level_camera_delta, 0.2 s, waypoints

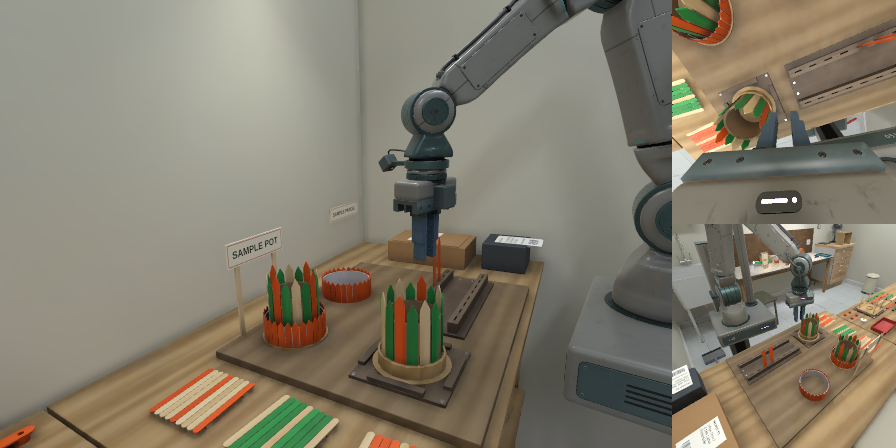R 142 187 625, -1 100 1, 74 0 68, 18. Camera 363, -1 21 98, 100 4 0

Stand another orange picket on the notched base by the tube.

R509499523500519500500
